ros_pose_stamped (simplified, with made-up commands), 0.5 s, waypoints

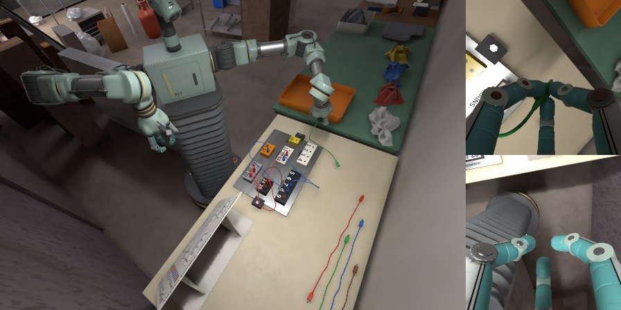R 436 -119 401, 0 0 -100, 0 -100 0, 23, tips 0 -19 146, 17 9 147, -17 10 147. L 356 591 177, -16 33 -93, -41 84 36, 10, tips 0 16 146, 12 1 143, -11 -1 143. Base. Camera 973 30 947, -59 9 -80, 29 95 -10
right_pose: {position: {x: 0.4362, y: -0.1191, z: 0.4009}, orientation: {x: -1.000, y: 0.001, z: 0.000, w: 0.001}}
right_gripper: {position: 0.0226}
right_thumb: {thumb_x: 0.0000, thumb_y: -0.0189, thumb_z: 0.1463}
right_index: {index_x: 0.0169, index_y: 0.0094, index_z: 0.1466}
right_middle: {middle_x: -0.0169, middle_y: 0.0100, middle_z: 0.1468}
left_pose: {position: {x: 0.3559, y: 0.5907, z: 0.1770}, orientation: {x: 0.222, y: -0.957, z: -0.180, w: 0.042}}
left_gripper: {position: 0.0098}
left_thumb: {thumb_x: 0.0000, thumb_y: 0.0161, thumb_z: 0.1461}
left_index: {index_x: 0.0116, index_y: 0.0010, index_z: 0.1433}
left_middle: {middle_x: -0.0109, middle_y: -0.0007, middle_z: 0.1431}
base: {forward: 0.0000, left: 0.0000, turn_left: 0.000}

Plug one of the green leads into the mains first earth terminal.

right_pose: {position: {x: 0.4361, y: -0.1193, z: 0.4011}, orientation: {x: -1.000, y: 0.001, z: -0.001, w: 0.001}}
right_gripper: {position: 0.0227}
right_thumb: {thumb_x: 0.0000, thumb_y: -0.0190, thumb_z: 0.1463}
right_index: {index_x: 0.0170, index_y: 0.0094, index_z: 0.1465}
right_middle: {middle_x: -0.0166, middle_y: 0.0098, middle_z: 0.1467}
left_pose: {position: {x: 0.4366, y: 0.5130, z: 0.1592}, orientation: {x: 0.109, y: -0.986, z: 0.126, w: -0.015}}
left_gripper: {position: 0.0000}
left_index: {index_x: -0.0054, index_y: 0.0017, index_z: 0.1345}
left_middle: {middle_x: 0.0044, middle_y: 0.0017, middle_z: 0.1349}
